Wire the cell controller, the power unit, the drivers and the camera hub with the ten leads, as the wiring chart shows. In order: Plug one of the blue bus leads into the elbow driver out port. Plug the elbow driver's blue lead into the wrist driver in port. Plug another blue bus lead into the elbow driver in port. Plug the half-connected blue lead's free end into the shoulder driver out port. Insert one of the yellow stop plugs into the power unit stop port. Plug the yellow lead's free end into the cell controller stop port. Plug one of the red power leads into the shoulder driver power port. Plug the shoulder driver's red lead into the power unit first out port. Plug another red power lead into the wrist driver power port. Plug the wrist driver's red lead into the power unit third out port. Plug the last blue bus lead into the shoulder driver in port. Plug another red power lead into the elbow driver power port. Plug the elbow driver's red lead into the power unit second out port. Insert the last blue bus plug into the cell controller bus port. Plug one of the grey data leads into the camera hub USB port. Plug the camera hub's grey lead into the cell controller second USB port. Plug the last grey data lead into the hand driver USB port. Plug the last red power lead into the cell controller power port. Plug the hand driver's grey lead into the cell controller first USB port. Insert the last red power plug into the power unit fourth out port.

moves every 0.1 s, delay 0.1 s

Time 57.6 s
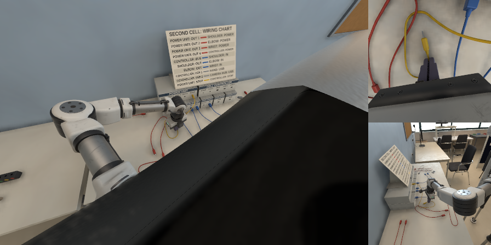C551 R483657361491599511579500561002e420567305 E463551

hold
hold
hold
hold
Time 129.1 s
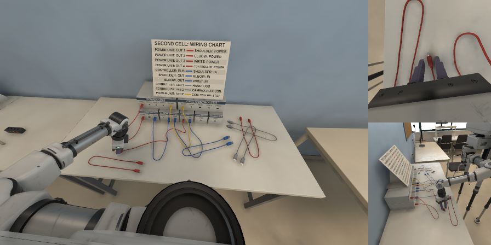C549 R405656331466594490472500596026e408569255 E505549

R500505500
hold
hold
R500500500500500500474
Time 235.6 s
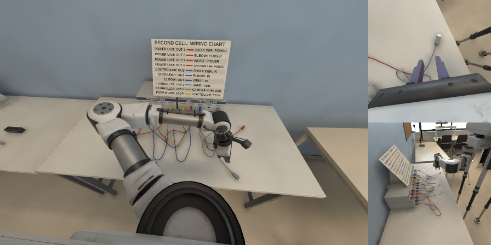C549 R550637309534593485459500409030e441571317 E505549

R523519475500520500500
R512517486500511500500
R505512495
R501507498
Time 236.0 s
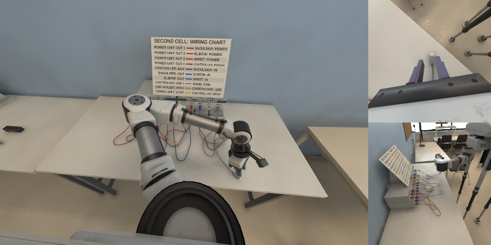C549 R560643298526593475432499427030e458575328 E505549

R500503500500500500500
hold
hold
hold
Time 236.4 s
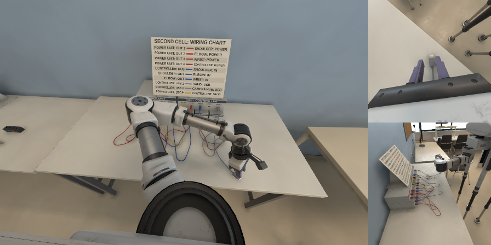C549 R560645298526593475432499427030e458576328 E505549

R498505501501504500500
R496512502501507500500
R495518503500509500500
R495520503500508500500
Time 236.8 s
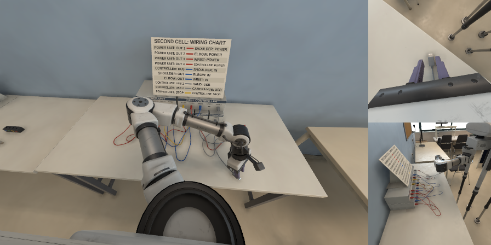C549 R559648298524594474427500432030e458577328 E505549

R496518501501505500500
R498515500
R500510500
hold
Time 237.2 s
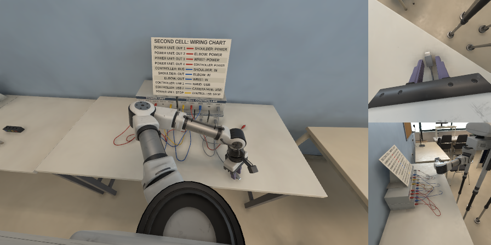C549 R558655299523594473423500436030e458581328 E505549

R500502500
R500501500500500501470
hold
hold
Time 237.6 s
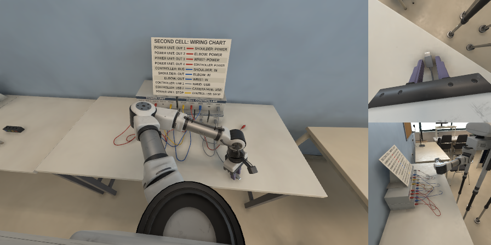C549 R558656299522594473423500436030e459582328 E505549

hold
hold
hold
hold
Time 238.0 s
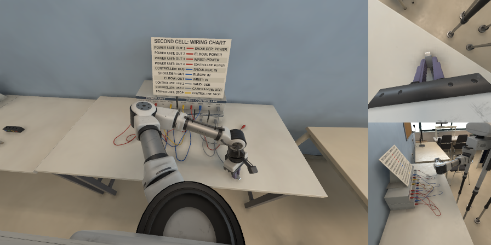C549 R558656299522594473423500436016e459582328 E505549

hold
R500495501e500496500
R499489502500498500500e498491499
R498479505500492499500e490487496
R497470508500485499500
R496460513500475500500
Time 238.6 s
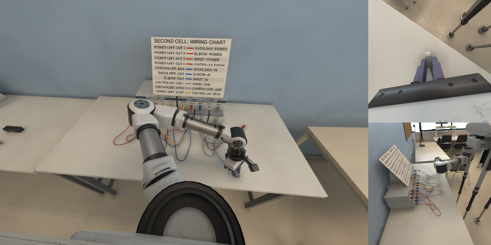C549 R558651300523594474426500433016e457578327 E505549

R494455518499467500500e476471484
R491456524499462499500e472468479
R488461529499459499500
R484472537500458500500
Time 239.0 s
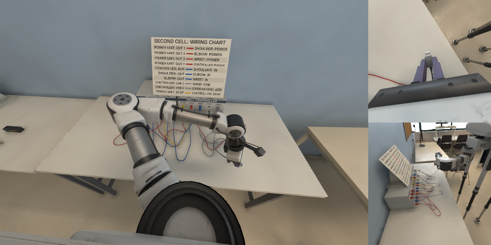C549 R555634307533594487461500408016e447567321 E505549

R480481545500458500500e477478478
R477489550500458499500e480482479
R475492552500458499500e487485483
R474494553500459500500e492485487
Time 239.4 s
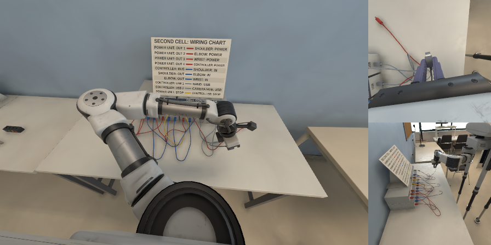C549 R547625324535593507521500402016e438559312 E505549

R474494554500459500500e498484492
R475495554501458500500
R478495554501458500500
R485496554500459500500e520488513
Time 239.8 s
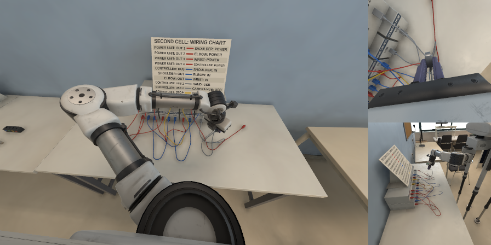C549 R537623346525593526572499431016e436553308 E505549

R493499554500461500500e528490520
R499503552501468501500e532496524
R502507547501476501500e529503523
R503509539501486500500e522507518
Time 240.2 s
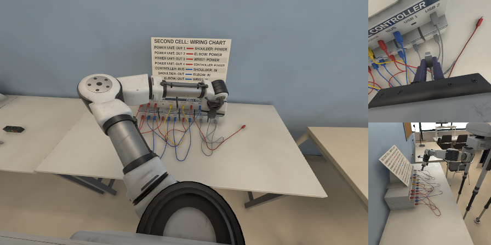C549 R532622368508593535598500478016e446550315 E505549

R503510530500493500500
R503508520
R502505512
R501502506
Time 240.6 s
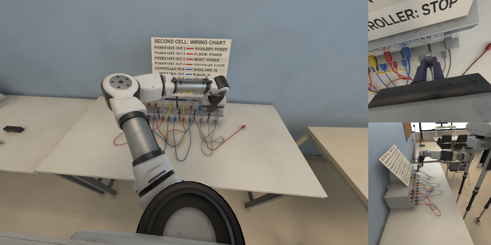C549 R533626382503593536600500492016e453553321 E505549

R500501503
hold
hold
hold
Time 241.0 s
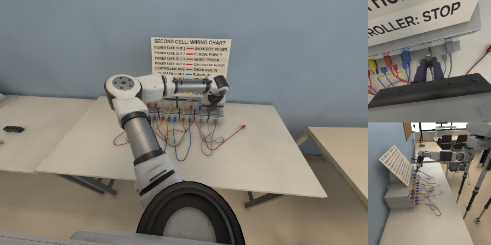C549 R534627383503593536600500492016e454554322 E505549

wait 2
R500501501
R500502502
R500503503501500500500
R500503504
R500503504
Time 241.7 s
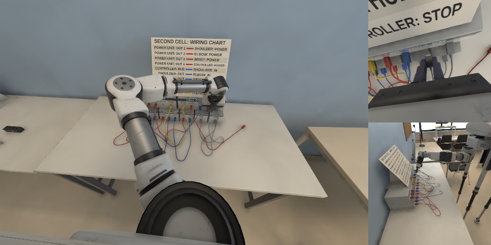C549 R534628385503593537600500492016e454555322 E505549

R500503504500499500500
R500502504
R500501505
R500500505
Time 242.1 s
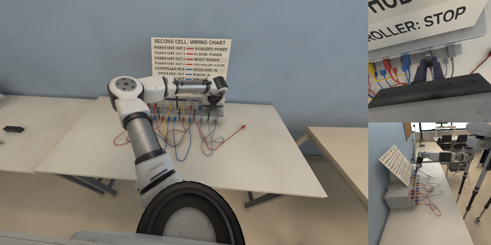C549 R534628387503593537600500493016e455556323 E505549

R501500505
R501500506
R500500507
R501500508
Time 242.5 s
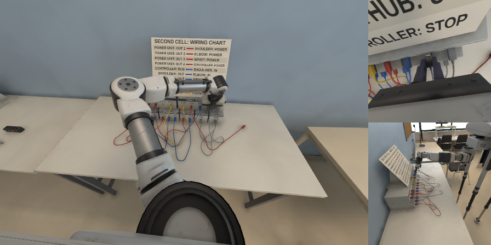C549 R534629388502593536600500493016e456556324 E505549

R501500509
R501500510e504500502
R501500512e504499502
R501500510
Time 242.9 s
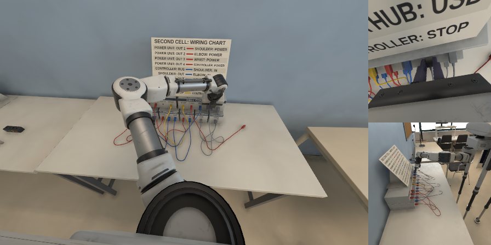C549 R534628390502594535600501493016e457557325 E505549

hold
R500501501500500500500
R500501501502500500500
hold
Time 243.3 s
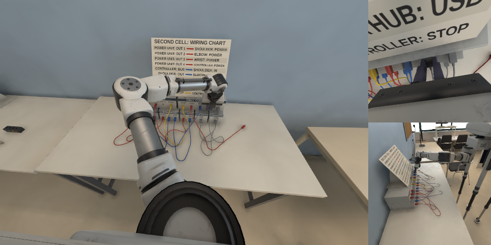C549 R534629389502594534600501492016e457557325 E505549

hold
hold
hold
R500500501502500499500
R500500500
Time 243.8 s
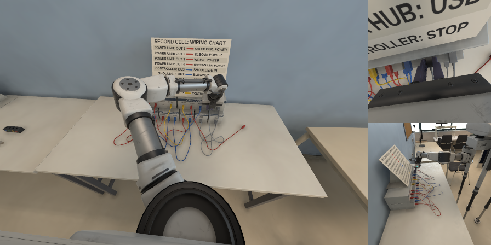C549 R534629389502593536600501492016e457557324 E505549

hold
hold
R500500500500500500511
hold
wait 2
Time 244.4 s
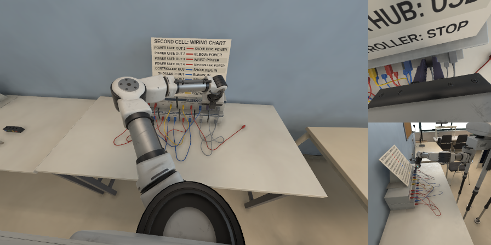C549 R534629389503593537600500492016e456557324 E505549

hold
hold
R500498498
R500496495
R499492488
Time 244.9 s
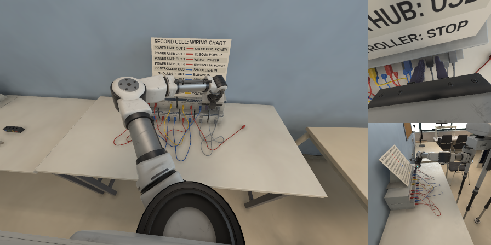C549 R534628389503593537600500492027e456556324 E505549

R498487481500502500500
R501486474500506500500e489487489
R507489469499511500500e490489490
R520494472499515500500e499496498
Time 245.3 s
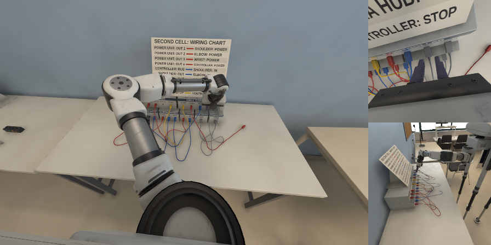C549 R534623380505593537599500486027e451552320 E505549

R536500480499518500500e513503509
R552507490499521500500e527510519
R562511498499522500500e538514524
R568512502500522500500e546516525
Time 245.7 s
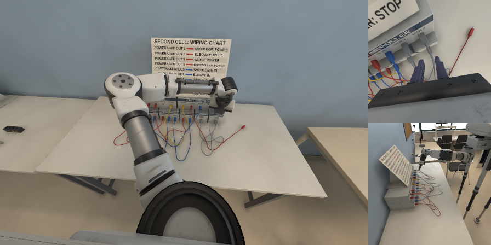C549 R547624373513593534593500464027e457553323 E505549

R570512503500521500500e550518523
R568512503500521500500e552520520
R563513503499520500500e549519515
R552516503500516500500e543520511
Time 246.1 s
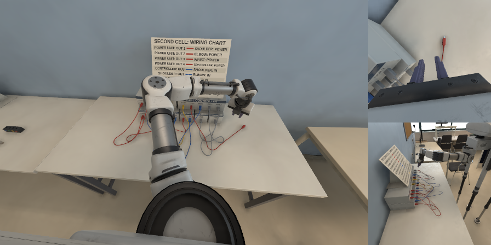C549 R575628374522593528578500437027e477561333 E505549

R537520502500511499500e531519507
R521523501500507499500e518516504
R509525501
R503523501
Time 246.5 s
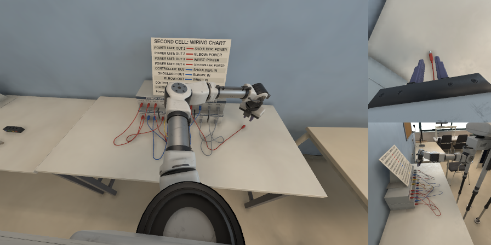C549 R592636375527594522565499424027e491568336 E505549

R500520501
R499513500
R499507500
hold
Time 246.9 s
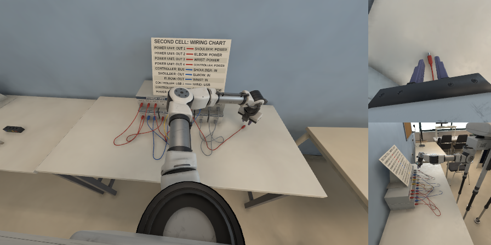C549 R592645375528593522565499424027e492573337 E505549

R500501501
hold
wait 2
R500505500500501501500
R499512500
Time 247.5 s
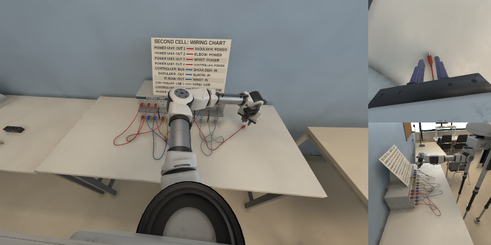C549 R592645376528593522565499424027e492574337 E505549

R499518500500502501500e501506500
R499519501e501507500
R500517501e501508500
R500515500e501507500
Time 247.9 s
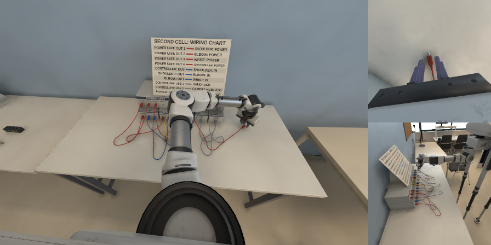C549 R592652376527594522563500423027e493577337 E505549

R500509500
R500505500
hold
hold
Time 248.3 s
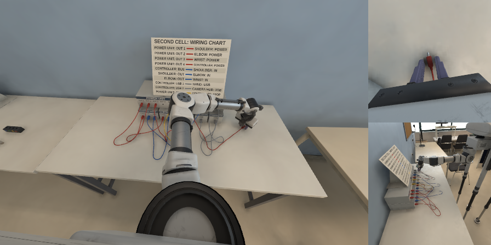C549 R592656376527594522563500423027e493578337 E505549

R500500500500500500473
hold
hold
hold
hold
